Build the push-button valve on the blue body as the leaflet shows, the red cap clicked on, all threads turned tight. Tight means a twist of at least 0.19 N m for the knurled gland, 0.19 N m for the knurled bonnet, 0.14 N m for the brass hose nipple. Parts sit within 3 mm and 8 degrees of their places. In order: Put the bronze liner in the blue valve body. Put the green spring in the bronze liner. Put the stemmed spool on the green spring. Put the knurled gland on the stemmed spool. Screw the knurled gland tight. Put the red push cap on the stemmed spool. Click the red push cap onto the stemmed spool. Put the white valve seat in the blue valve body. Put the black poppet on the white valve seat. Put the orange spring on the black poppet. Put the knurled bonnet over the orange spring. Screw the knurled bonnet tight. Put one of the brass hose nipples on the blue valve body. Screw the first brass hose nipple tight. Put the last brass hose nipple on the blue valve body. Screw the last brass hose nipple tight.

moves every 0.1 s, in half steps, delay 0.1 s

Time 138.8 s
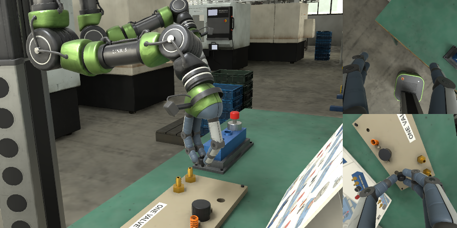C516 R516572424500600500444500583010t500487645i512514647m488513647e425519470 L529549586537593507509504401126t500575645i512426647m488426647e425519582

R538488622
R537492620
R538494622
R537496620
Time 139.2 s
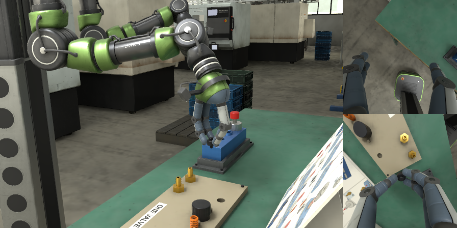C516 R522571443500600500444500583010t500487645i512514647m488513647e425519470 L529549586537593507509504401126t500575645i512426647m488426647e425519582

R538496622
R537498620
R538502622
R537506620
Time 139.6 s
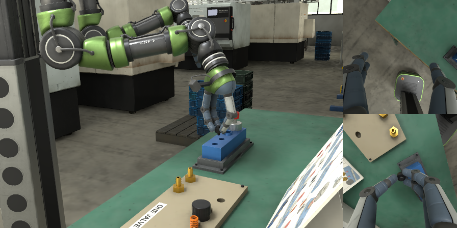C516 R529571467500600500444500583010t500487645i512514647m488513647e433519472 L529549586537593507509504401126t500575645i512426647m488426647e425519582

R536508619
R534510613t500506498i500493497m500494498
R529510598
R523512579
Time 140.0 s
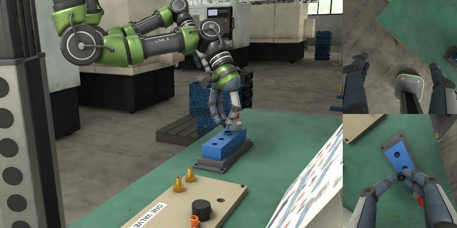C516 R536573487500600500444500583010t500487645i512514647m488513647e443517477 L529549586537593507509504401126t500575645i512426647m488426647e425519582

R515512556
R511512538
R506512523
R502512512
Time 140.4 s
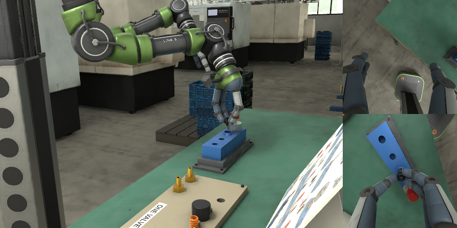C516 R539575496500600500443500582010t500486646i512514647m488513647e447516480 L529549586537593507509504401126t500575645i512426647m488426647e425519582

R499510504
R500508500
R499506498
hold
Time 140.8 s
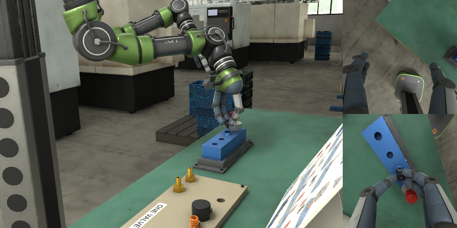C516 R539577497500600500443500582010t500486646i512514647m488513647e448516480 L529549586537593507509504401126t500575645i512426647m488426647e425519582

hold
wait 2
R497502499
R499506496501500502500
R499510496503500503500
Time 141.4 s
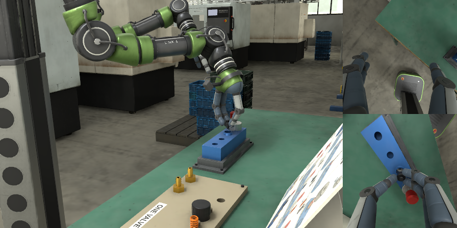C516 R539577496500600500443500582010t500486646i512514647m488513647e448515480 L529549586537593507509504401126t500575645i512426647m488426647e425519582

R501510496
R499512498
R497512499
R497512499
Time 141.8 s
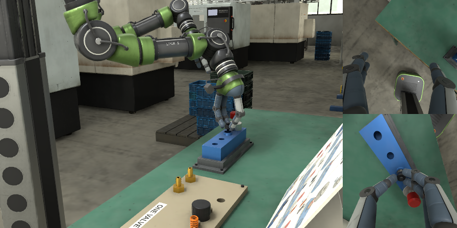C516 R539580496499600502444498582010t500486646i512514647m488513647e449515480 L529549586537593507509504401126t500575645i512426647m488426647e425519582

R498510501
R498506501
hold
R497500499
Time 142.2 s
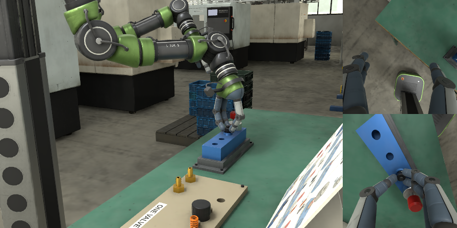C516 R539581496499600502443498582010t500486646i512514647m488513647e449515480 L529549586537593507509504401126t500575645i512426647m488426647e425519582

hold
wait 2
Rt500505499i500495499m500496499
Rt500502500i500498500m500499500
Rt500499500i500501500m500501500
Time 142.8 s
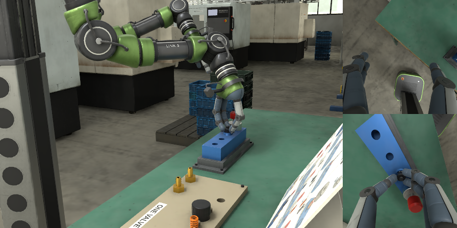C516 R539582496499600502443498582010t500486646i512514647m488513647e449515480 L529549586537593507509504401126t500575645i512426647m488426647e425519582

Rt500498500i500502500m500502500
Rt500497499i500504499m500504499
Rt500496500i500505500m500505500
Rt500496500m500504500
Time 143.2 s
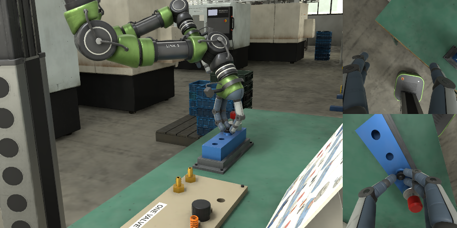C516 R539582496499600502443498582017t500483646i512517647m488517646e449515480 L529549586537593507509504401126t500575645i512426647m488426647e425519582

Rt500497500i500502500
R497496499
R497484499
R498470501
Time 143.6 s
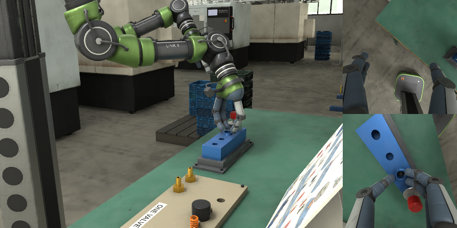C516 R539581496499600502443498582022t500480646i512519647m488519647e449515480 L529549586537593507509504401126t500575645i512426647m488426647e425519582

R498456501497500499500
R498454501495500498500
R497466499
R497482499
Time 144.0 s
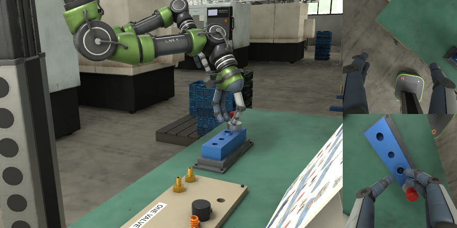C516 R539574496500600500443500582022t500480646i512519647m488519647e448515480 L529549586537593507509504401126t500575645i512426647m488426647e425519582

hold
hold
hold
R492500482499500498500t500501500i500499500m500499500
R484502461497500497500
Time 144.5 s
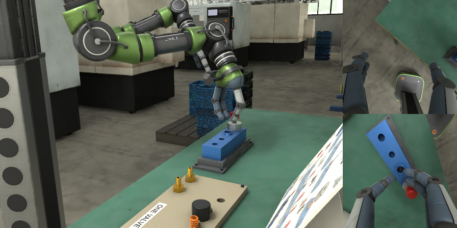C516 R539573495500600500443501583022t500480646i512519647m488519647e448516480 L529549586537593507509504401126t500575645i512426647m488426647e425519582

R472506431494498494500
R465508410493498492500
R457508394492498490500
R455508387490498489500
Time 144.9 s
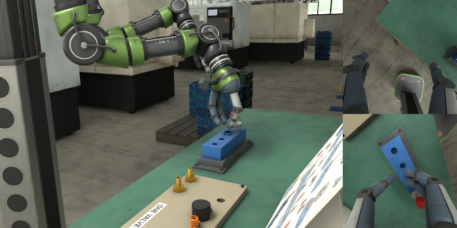C516 R534575481505600496443506582020t500481646i512518647m488518647e438518475 L529549586537593507509504401126t500575645i512426647m488426647e425519582

R454510385488498489500
R454510385488498489500
R456510384488498489500
R456510384490498489500
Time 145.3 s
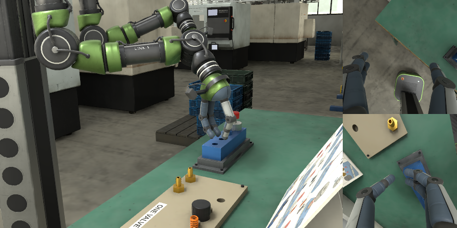C516 R526576461511599490442515580020t500481646i512518647m488518647e424519471 L529549586537593507509504401126t500575645i512426647m488426647e425519582

R454510385490496489500
R454510385488496489500
R454510385488498489500
R456510384488498489500
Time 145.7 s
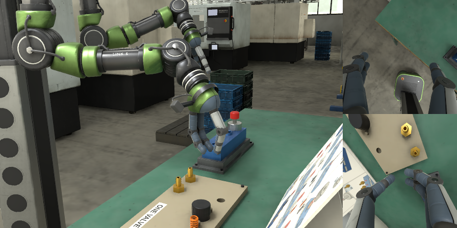C516 R519578440517597484442523578020t500481646i512518647m488518647e414519472 L529549586537593507509504401126t500575645i512426647m488426647e425519582

R454510385488498489500
R454510385488498489500
R454510385488498489500
R454510385488498489500
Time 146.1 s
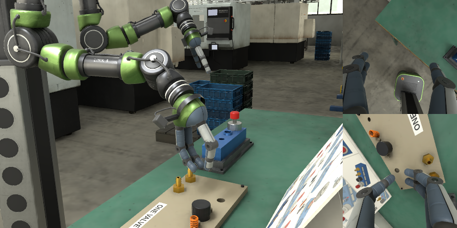C516 R511580419524595478443532575020t500481646i512518647m488518647e409518477 L529549586537593507509504401126t500575645i512426647m488426647e426519582

R457510388488498489500
R460508395489498491500
R467506416491498492500
R475502439494500494500
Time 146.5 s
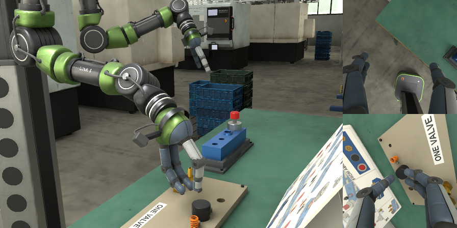C516 R505582403529592473443539573020t500481646i512518647m488518647e411518480 L529549586537593507509504401126t500575645i512426647m488426647e426519582

R484500465
R493498486497500499500
R497498497
hold
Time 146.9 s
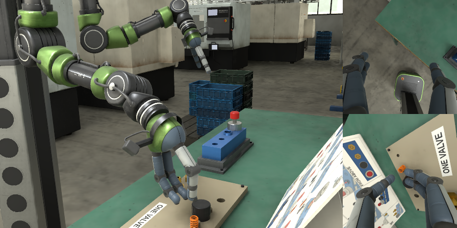C516 R503582396531591471444542572020t500481646i512518647m488518647e413518480 L529549586537593507509504401126t500575645i512426647m488426647e426519582

hold
R501502497504500505500
R505506496510500509500
R511510490516500516500
R514512487520500523500
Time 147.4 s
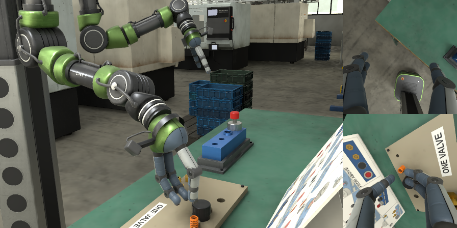C516 R504583396526593476442535573020t500481646i512518647m488518647e416519478 L529549586537593507509504401126t500575645i512426647m488426647e426519582

R518514483524500528500
R518516485527500529500
R515518488526500527500
R509518490523500524500
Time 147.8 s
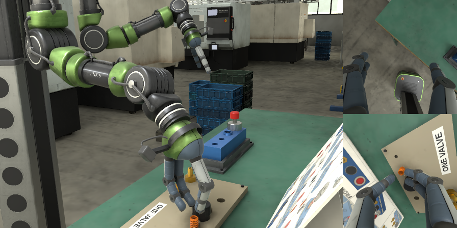C516 R507587394510599490438514577020t500481646i512518647m488518647e426519469 L529549586537593507509504401126t500575645i512426647m488426647e426519582

R504516494519500519500
R501514497513500514500
R498516501
R498520501
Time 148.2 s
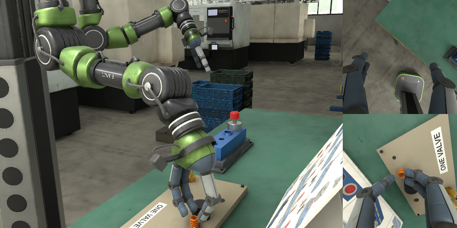C516 R508589393501600499437501578020t500481646i512518647m488518647e432519464 L529549586537593507509504401126t500575645i512426647m488426647e425519582

R498518501
R498514501500500500500
R498508501
R498506501
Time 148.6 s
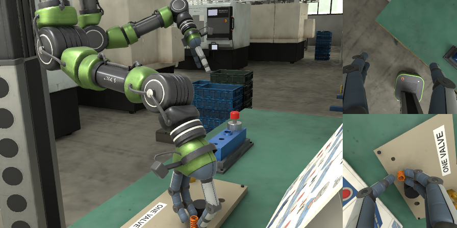C516 R508593393500600500437500578020t500481646i512518647m488518647e433518462 L529549586537593507509504401126t500575645i512426647m488426647e425519582

hold
hold
hold
Rt500505500i500496500m500496500
Rt500506500i500495500m500495500
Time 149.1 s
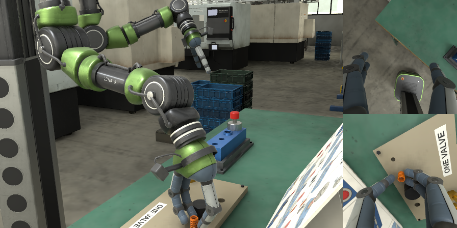C516 R508593393500600500437500578019t500482646i512517647m488517647e433518462 L529549586537593507509504401126t500575645i512426647m488426647e425519582

Ri500495500m500495500
Rt500506500i500495500m500495500
Rt500506500i500495500m500495500
Rt500501500i500495500m500499500
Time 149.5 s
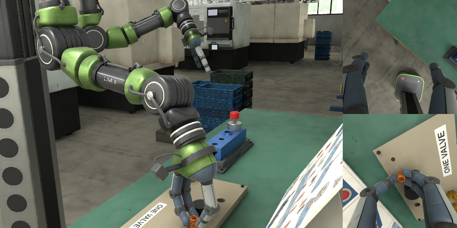C516 R508593393500600500437500578008t500488646i512512647m488513647e433518462 L529549586537593507509504401126t500575645i512426647m488426647e425519582

Rt500503498i500498499m500497499
Rt500506497i500496498m500495498
R498498501t500507497i500497498
R498488501
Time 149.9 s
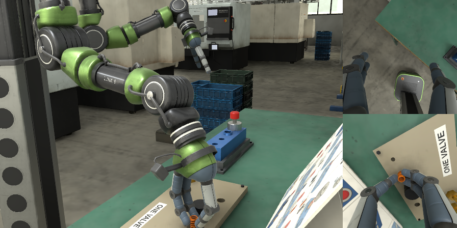C516 R508593393500600500437500578006t500488645i512512647m488512647e433518462 L529549586537593507509504401126t500575645i512426647m488426647e425519582

R499474503i500496498m500495498
R501458508
R504446518
R511440545
